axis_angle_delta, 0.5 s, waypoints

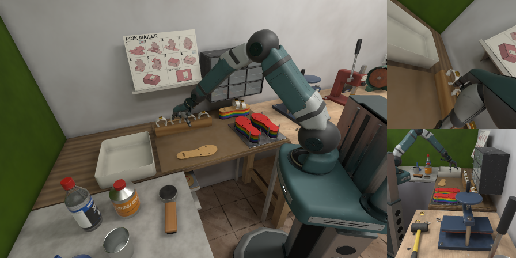R 613 -321 1057, 5 -18 -98, 93 -36 12, 71, tips 15 -12 123, 15 105 124, 6 44 74. Base. Camera 350 549 1581, 18 -82 -54, -98 -18 -6

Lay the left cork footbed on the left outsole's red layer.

position: 0.0 0.0 0.0; rotation: 0.61 -0.44 0.66 0.2; gripper: 7.1; thumb: 0.0 0.0 0.0; index: 0.1 0.1 -0.1; middle: 0.0 0.0 0.0
base: 11.4 -1.0 -10.8
